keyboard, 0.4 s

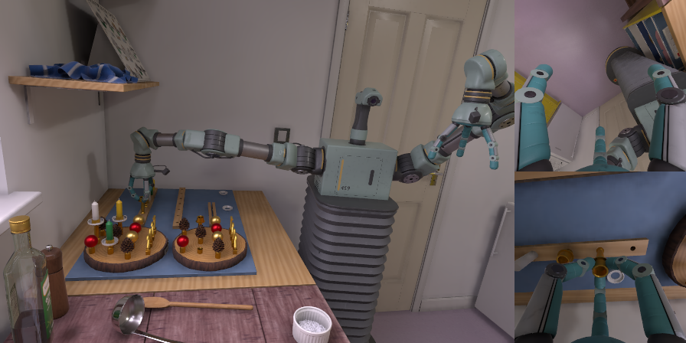R -422 473 1184, -2 100 0, -40 -1 -92, 19, tips 0 -18 147, 15 9 146, -16 8 147. L 586 150 859, 0 100 0, -100 0 1, 142, tips 0 82 147, 71 -41 147, -71 -41 147. Base. Camera 568, 2 27 96, 100 -8 0

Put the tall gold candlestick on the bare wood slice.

R> d1 r23 s1 x16 thumb 0 4 -2 index -5 -3 -2 middle 5 -3 -3
